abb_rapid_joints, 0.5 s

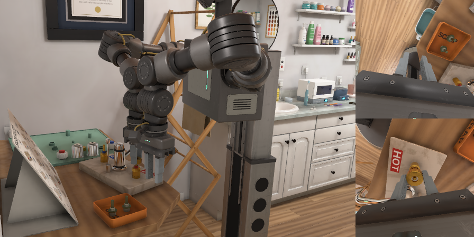R joints 100 -13 -110 101 -67 5 -122, 388 67 103, 0 -1 -100, 57 82 0, 36. L joints 118 53 -128 128 -69 4 6, 409 359 161, 0 0 -100, 43 -90 0, 28. Torso joints 784. Base. Camera 663 1221 550, -34 -91 -24, -94 34 3
T_ROB_R: MoveAbsJ [99.6,-13.3,-110.3,100.6,-66.6,5.1,-121.7], vmax, fine, tool0;
T_ROB_R: g_MoveTo 35.9;
T_ROB_L: MoveAbsJ [118.2,53.1,-127.8,128.4,-68.5,4.2,5.8], vmax, fine, tool0;
T_ROB_L: g_MoveTo 27.9;
Set_torso [783.9];
Set_base [0.0,0.0,0.0];

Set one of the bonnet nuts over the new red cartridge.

T_ROB_R: MoveAbsJ [96.8,-13.7,-112.7,99.1,-65.4,2.7,-122.8], vmax, fine, tool0;
T_ROB_R: g_MoveTo 25.7;
T_ROB_L: g_MoveTo 28.4;
